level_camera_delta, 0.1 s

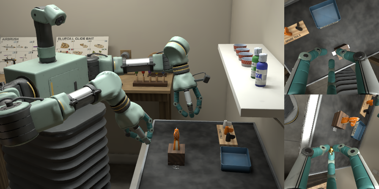R -3 513 974, 46 86 23, 86 -37 -35, 8, tips 0 -14 146, 10 5 146, -10 5 146. L 163 494 1128, 20 95 -22, -5 -21 -98, 28, tips 0 22 147, 19 -11 147, -19 -11 147. Base. Camera 667, -1 35 94, 100 3 0

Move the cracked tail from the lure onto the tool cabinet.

R488504488504501494492t500510496i491492494m508493495 L477504481508481511501t500500500i501500500m500500500 B500500500
